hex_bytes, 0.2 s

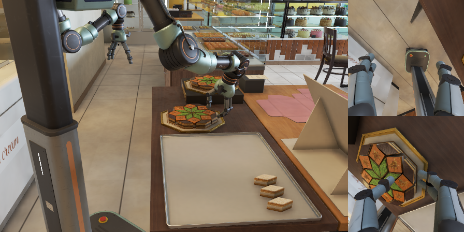R 179 482 1152, -27 93 24, 70 36 -62, 50, tips 0 -34 146, 12 33 147, -12 33 147. L -275 344 1489, 0 100 0, 80 0 -60, 126, tips 0 75 145, 12 -74 147, -12 -74 147. Base. Camera 546, 0 41 91, 100 -1 0

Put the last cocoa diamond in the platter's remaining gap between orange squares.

6CE7C572469D7FC802966800800800800800800800800800800800800800800800000800800800800800800800800800800800800
